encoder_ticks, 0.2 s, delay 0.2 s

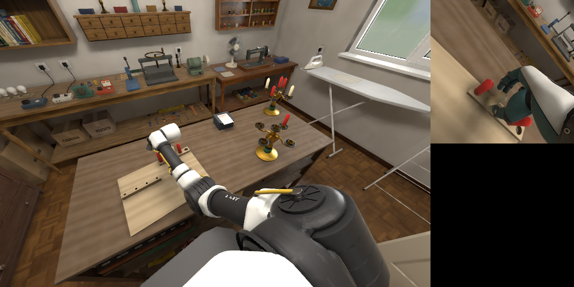R joints 39 -7 63 -1 -65 -7, 648 -150 81, 0 0 -100, 99 17 0, 35, tips 15 22 124, 24 72 125, 6 72 125, -10 40 66, -22 39 60. Torso joints 442. Base. Head -37 46. Camera 57 -52 696, 55 -42 -72, -61 -79 0
2490,1966,2767,2031,1306,1967,35,15,22,124,24,72,125,6,72,125,-10,40,66,-22,39,60,442,0,0,2048,1622,2570

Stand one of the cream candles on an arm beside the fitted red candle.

2490,1966,2768,2031,1306,1967,14,15,32,123,24,63,125,6,64,124,-10,40,66,-21,39,60,442,0,0,2048,1623,2570
